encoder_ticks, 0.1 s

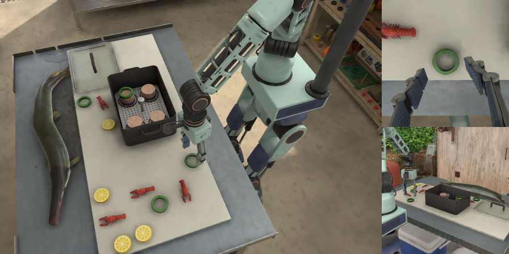R joints -55 30 -35 117 26 40 -10, 410 189 76, 0 0 -100, 25 -97 0, 71. Torso joints 429. Base. Camera 609 697 957, -21 -56 -81, -94 33 1
1420,2387,1655,3383,2343,2508,1930,71,429,0,0,2048

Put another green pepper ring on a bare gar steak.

1446,2417,1682,3386,2372,2477,1908,71,429,0,0,2048
